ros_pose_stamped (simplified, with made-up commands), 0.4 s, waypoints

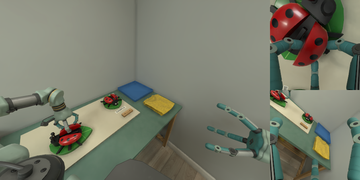R 426 -118 292, 23 97 -12, 96 -20 18, 142, tips 0 -82 147, 71 41 147, -71 41 147. L 229 588 69, -8 -12 -99, -57 82 -6, 52, tips 0 34 137, 31 -17 136, -28 -17 135. Base. Camera 103 43 585, 75 40 -53, 47 -88 0
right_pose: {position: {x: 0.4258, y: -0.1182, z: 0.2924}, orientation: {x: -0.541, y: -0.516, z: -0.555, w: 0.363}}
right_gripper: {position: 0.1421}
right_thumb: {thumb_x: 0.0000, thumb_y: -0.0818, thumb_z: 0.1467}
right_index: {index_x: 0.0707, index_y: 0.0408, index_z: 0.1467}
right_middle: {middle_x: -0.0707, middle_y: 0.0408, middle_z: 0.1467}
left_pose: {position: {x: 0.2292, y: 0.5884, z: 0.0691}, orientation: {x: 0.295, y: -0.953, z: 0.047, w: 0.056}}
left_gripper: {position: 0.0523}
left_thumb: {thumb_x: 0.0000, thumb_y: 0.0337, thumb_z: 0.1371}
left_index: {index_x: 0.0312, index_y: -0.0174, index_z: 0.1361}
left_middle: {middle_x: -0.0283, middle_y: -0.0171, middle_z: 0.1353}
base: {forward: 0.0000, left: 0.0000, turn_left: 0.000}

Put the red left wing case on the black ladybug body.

right_pose: {position: {x: 0.4255, y: -0.1183, z: 0.2925}, orientation: {x: -0.541, y: -0.516, z: -0.556, w: 0.363}}
left_pose: {position: {x: 0.2281, y: 0.5892, z: 0.0580}, orientation: {x: 0.296, y: -0.952, z: 0.047, w: 0.059}}
left_gripper: {position: 0.0379}
left_thumb: {thumb_x: 0.0000, thumb_y: 0.0309, thumb_z: 0.1362}
left_index: {index_x: 0.0242, index_y: -0.0137, index_z: 0.1335}
left_middle: {middle_x: -0.0238, middle_y: -0.0170, middle_z: 0.1341}
base: {forward: 0.0001, left: 0.0001, turn_left: 0.000}
